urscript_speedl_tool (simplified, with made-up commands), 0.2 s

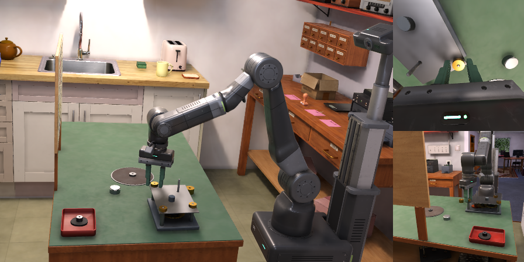R -71 718 1542, 0 100 0, -99 0 15, 33. Base. Camera 798, 3 32 95, 99 -10 0

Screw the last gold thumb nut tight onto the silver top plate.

speedl(in_tool([0.001, 0.000, -0.003, 0.01, -0.01, -2.08]), a=5)
rq_move(178)
set_base([0.000, 0.000, 0.00])
